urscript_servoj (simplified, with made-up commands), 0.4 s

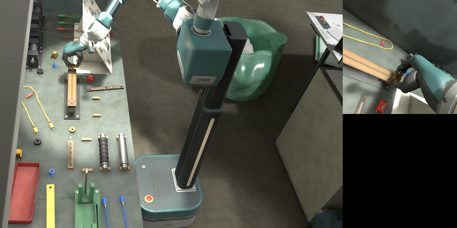R joints 101 58 -125 114 -137 55 -95, 539 -218 115, 0 -1 -100, 99 -13 0, 18, tips 16 28 124, 24 60 125, 6 60 125, -10 42 56, -22 42 51. Torso joints 744. Base. Camera 574 1259 1389, -25 -65 -72, -97 18 18
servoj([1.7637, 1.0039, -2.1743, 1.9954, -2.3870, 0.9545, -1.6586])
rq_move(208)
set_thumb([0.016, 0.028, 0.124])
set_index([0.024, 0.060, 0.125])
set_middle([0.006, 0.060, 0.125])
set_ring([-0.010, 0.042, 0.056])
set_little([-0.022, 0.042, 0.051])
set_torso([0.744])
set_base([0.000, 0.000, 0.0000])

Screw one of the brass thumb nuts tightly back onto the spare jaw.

servoj([1.7348, 0.9900, -2.1742, 1.9666, -2.4074, 0.9350, -1.6473])
rq_move(247)
set_thumb([0.016, 0.046, 0.119])
set_index([0.023, 0.053, 0.123])
set_middle([0.006, 0.051, 0.121])
set_ring([-0.011, 0.042, 0.056])
set_little([-0.022, 0.041, 0.051])
set_base([0.000, 0.000, 0.0002])
